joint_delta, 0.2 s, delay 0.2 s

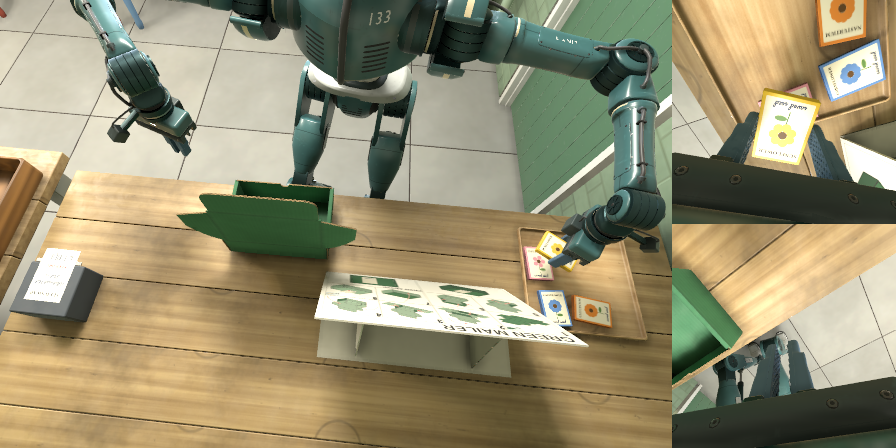R joints 118 71 -112 121 100 -89 58, 375 -305 172, 0 0 -100, -17 -98 0, 12. L joints 104 92 -109 92 89 -86 67, 358 561 94, -1 1 -100, 92 -39 -1, 57. Torso joints 335. Base. Camera 745 136 829, -39 -9 -91, -26 97 2

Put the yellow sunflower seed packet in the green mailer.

L473463535689502492613495 B500500500
